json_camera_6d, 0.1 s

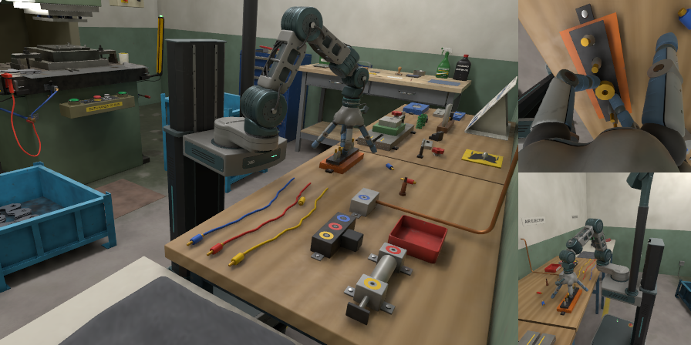R 315 -89 1368, -5 92 39, -8 38 -92, 30, tips 0 -24 156, 108 0 151, 0 25 157, -109 0 150. Base. Camera 492, 5 -92 -39
{"arm": {"position": [0.315, -0.089, 1.368], "rotation": [0.996, 0.079, -0.052, -0.078, 0.383, -0.920], "gripper": 0.030, "thumb": [0.000, -0.024, 0.156], "index": [0.108, 0.000, 0.151], "middle": [0.000, 0.025, 0.157], "ring": [-0.109, 0.000, 0.150]}, "base": [0.000, 0.000, 0.000]}

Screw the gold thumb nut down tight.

{"arm": {"position": [0.315, -0.090, 1.368], "rotation": [0.989, -0.006, 0.149, 0.139, 0.391, -0.910], "gripper": 0.046, "thumb": [0.000, -0.035, 0.156], "index": [0.113, 0.000, 0.147], "middle": [0.000, 0.035, 0.157], "ring": [-0.116, 0.000, 0.145]}, "base": [0.000, 0.000, 0.000]}
